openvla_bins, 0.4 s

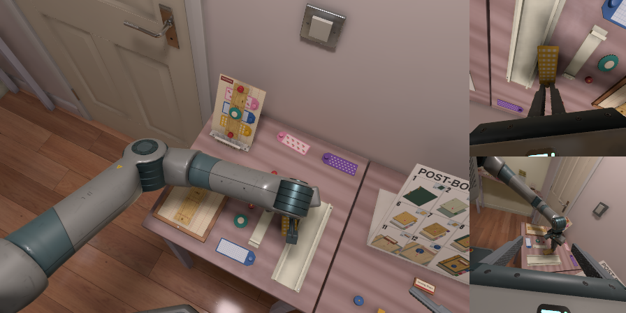R 247 274 556, -57 -48 67, 69 -72 7, 128. L 153 121 969, 12 13 98, -99 13 11, 13. Base. Camera 1735, 0 -45 -89

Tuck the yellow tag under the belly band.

128 128 128 128 128 128 255 112 130 114 133 150 177 18 128 128 128
